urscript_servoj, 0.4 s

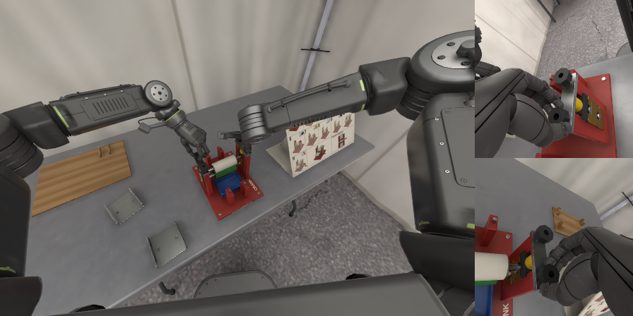R joints 113 28 -120 116 63 -71 107, 507 -77 929, -1 1 -100, 98 -20 -1, 18, tips 10 23 104, 20 55 105, 5 54 105, -9 34 48, -18 34 44. L joints 96 36 -103 85 133 -72 -81, 492 93 929, 0 0 -100, 50 87 0, 18, tips 15 -23 104, 20 -54 105, 4 -55 104, -8 -34 48, -18 -34 44. Torso joints 667. Base. Camera 131 -7 1333, 64 -6 -77, -9 -100 0
servoj([1.9744, 0.4814, -2.0897, 2.0260, 1.0952, -1.2401, 1.8675]) # right
rq_move(197) # right
set_thumb([0.010, 0.023, 0.104]) # right
set_index([0.020, 0.055, 0.105]) # right
set_middle([0.005, 0.054, 0.105]) # right
set_ring([-0.009, 0.034, 0.048]) # right
set_little([-0.018, 0.034, 0.044]) # right
servoj([1.6768, 0.6267, -1.7947, 1.4880, 2.3149, -1.2527, -1.4091]) # left
rq_move(197) # left
set_thumb([0.015, -0.023, 0.104]) # left
set_index([0.020, -0.054, 0.105]) # left
set_middle([0.004, -0.055, 0.104]) # left
set_ring([-0.008, -0.034, 0.048]) # left
set_little([-0.018, -0.034, 0.044]) # left
set_torso([0.667])
set_base([0.000, 0.000, 0.0000])

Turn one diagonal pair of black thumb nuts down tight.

servoj([2.0681, 0.5032, -2.2036, 2.0583, 1.0650, -1.0146, 1.6969]) # right
rq_move(181) # right
set_thumb([0.010, 0.022, 0.104]) # right
set_index([0.020, 0.058, 0.105]) # right
set_middle([0.005, 0.057, 0.105]) # right
set_ring([-0.008, 0.033, 0.050]) # right
set_little([-0.018, 0.033, 0.045]) # right
servoj([1.7717, 0.6811, -1.9144, 1.6075, 2.3264, -1.0396, -1.1987]) # left
rq_move(183) # left
set_thumb([0.016, -0.021, 0.104]) # left
set_index([0.020, -0.056, 0.105]) # left
set_middle([0.004, -0.058, 0.104]) # left
set_ring([-0.008, -0.033, 0.049]) # left
set_little([-0.018, -0.034, 0.045]) # left
